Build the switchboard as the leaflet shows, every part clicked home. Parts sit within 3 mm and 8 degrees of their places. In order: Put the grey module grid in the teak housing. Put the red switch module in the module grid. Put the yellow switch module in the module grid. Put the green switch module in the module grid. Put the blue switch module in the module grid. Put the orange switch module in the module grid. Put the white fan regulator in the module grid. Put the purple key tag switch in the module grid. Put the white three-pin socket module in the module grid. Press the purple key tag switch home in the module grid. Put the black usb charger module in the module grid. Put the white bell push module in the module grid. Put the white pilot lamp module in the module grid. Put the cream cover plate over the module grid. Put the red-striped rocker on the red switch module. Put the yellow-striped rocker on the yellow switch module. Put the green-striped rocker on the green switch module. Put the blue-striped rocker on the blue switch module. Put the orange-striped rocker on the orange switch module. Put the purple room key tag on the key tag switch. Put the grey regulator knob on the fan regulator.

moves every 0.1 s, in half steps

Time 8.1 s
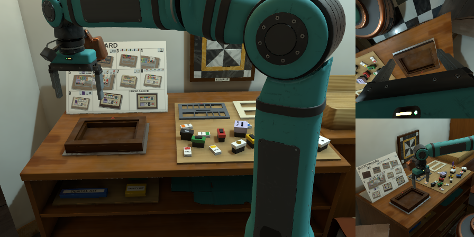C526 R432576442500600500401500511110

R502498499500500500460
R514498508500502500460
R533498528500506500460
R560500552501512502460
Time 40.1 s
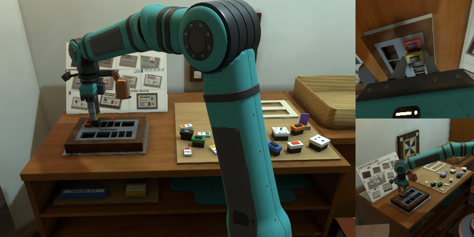C526 R426613485500600500496500600044

R501514497
R501518497
R502520499
R502524499
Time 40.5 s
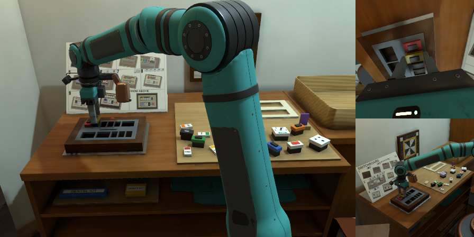C526 R426616485500600500496500600044

R501524497
R501526497
R501526497
hold
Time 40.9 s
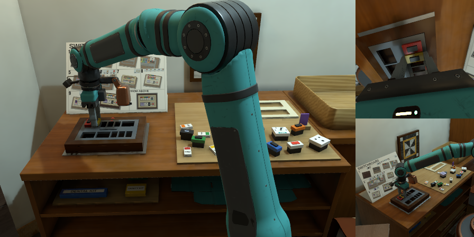C526 R426619485500600501496499600044

hold
R502508499
R502502499
hold
hold
R501500497
hold
hold
R501496497
R502494499
R502492499
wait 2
R502492499500500500510
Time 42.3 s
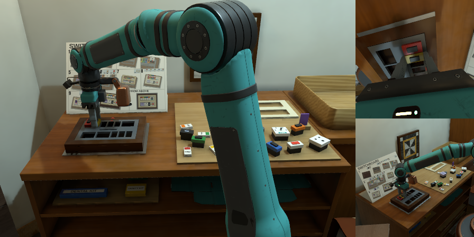C526 R426619485500600500496500600044

hold
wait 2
R501498497
hold
hold
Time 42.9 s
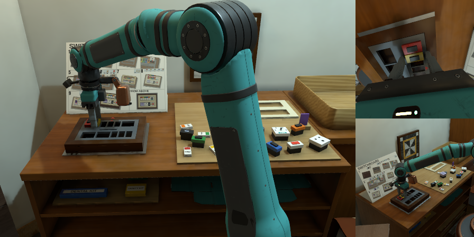C526 R426618485500600500496500600054

R511476494500498500500
R525458491500496500500
R561452483500486500500
R595462473501476502503
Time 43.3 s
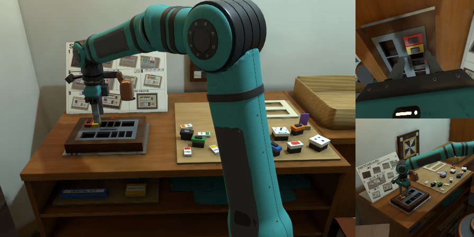C526 R431613483500600500492500600054

R621478466500466500500
R629486462500458500500
R631494461500448500500
R632498462500440500500
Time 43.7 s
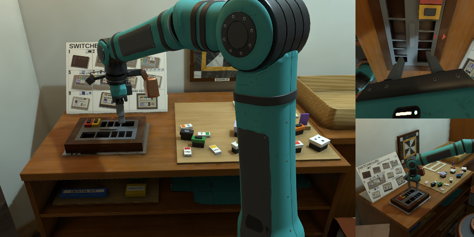C526 R453611477499600500467500594057

R632498462502432499500
R632496462502426499500
R632496462501422497500
R634496461501422497500
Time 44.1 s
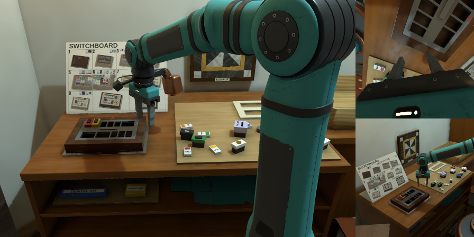C526 R475611472499600500431500572057

R632498462501426497500
R632498462502432499500
R632498462500442500500
R630500463500450500500
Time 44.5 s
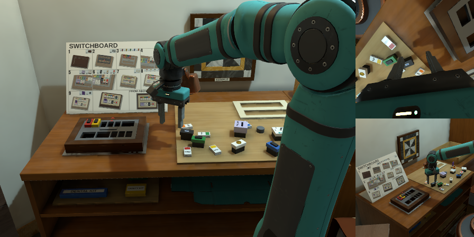C526 R497611466499600500408499540057

R621506464499462498500
R608512469501470497500
R581518477501480497500
R555520484
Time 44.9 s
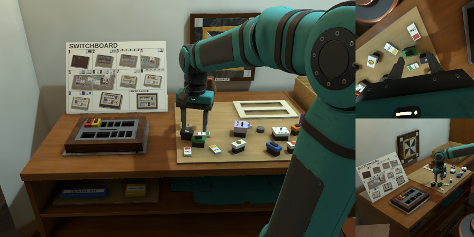C526 R514614461499600500403499524057

R527516492
R511508496502498499500
hold
hold
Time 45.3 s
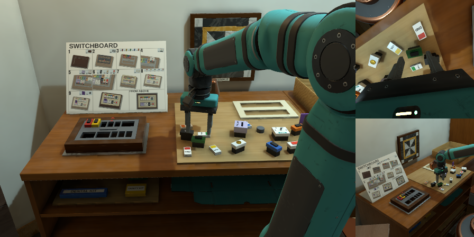C526 R516615460500600500403500522057

R501498497500500500500
hold
R501506497
R501522497500498500500
R501534497500496500500
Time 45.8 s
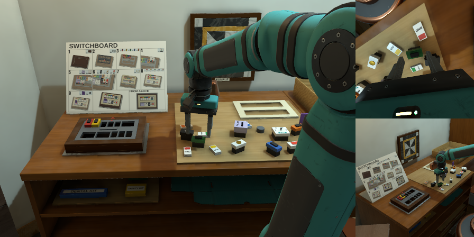C526 R516617460500600500402500522057

R501536497
R502526499
hold
hold
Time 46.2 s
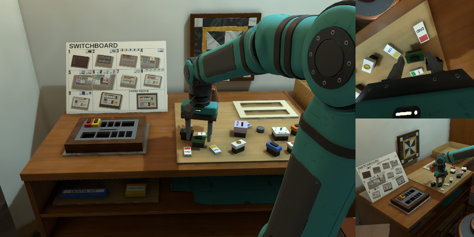C526 R517622460500600500402500521057

hold
R499498498500500500460
R499498498500500500460
R499498498500500500460
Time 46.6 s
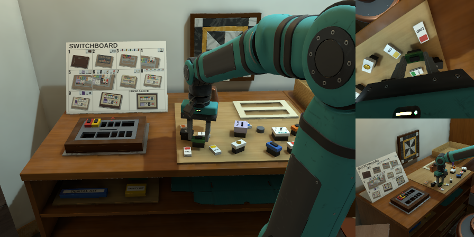C526 R517622460500600500402500521044

R501498497500500500490
R501498497500500500490
R501498497500500500490
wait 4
R500472500
R496444500500502500500
R474416507500508500500
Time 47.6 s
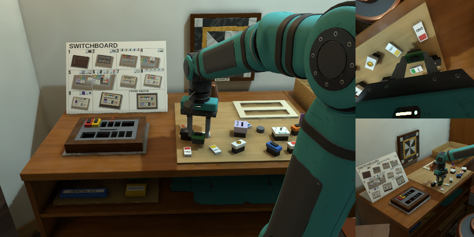C526 R516617460500600500402500521044

R444410514500516500500
R410428526500528500500
R384452534500538500500
R370474537500552500500
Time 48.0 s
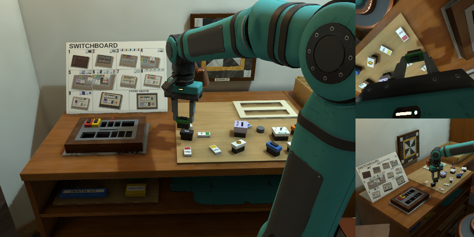C526 R501606465501600500407501537044

R363486538500562500500
R362494539499572503500
R362496539499580503500
R362498539499586503500
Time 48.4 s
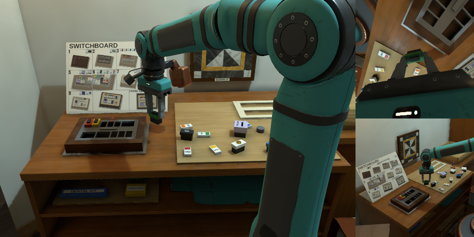C526 R478604472501600500431500572044

R363498538501588502500
R364498540501582502500
R364498540501574502500
R364500540501562502500
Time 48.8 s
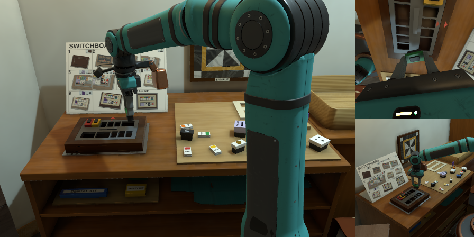C526 R455604478501600500471500596044

R366504539499552503500
R379510534499540503500
R397518529499530503500
R433524518501518502500
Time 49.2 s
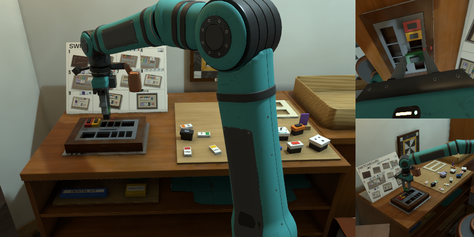C526 R435607484500600500494500600044

R464528508
R490520503
R500510500
R502500499500500500500
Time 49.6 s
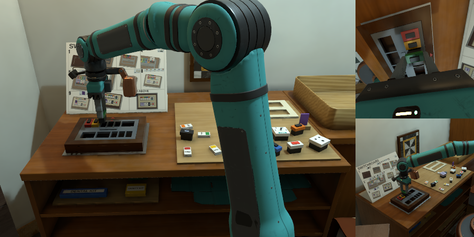C526 R432610485500600500496500600044

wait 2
R502502499
R502508499
R502512499
R501514497
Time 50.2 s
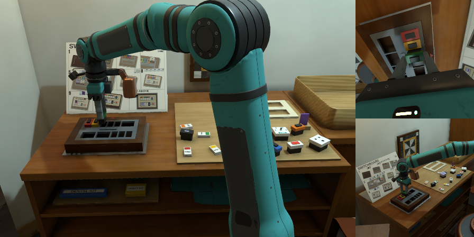C526 R432612485500600500496500600044

R501514497
R501516497
R502518499
R502522499
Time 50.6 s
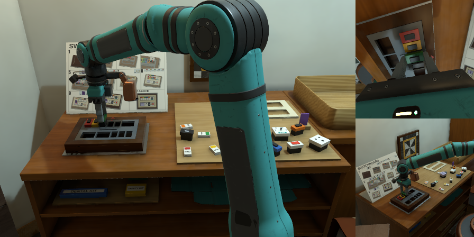C526 R432615485500600500496500600044

R501526497
R501526497
R501528497
R501528497
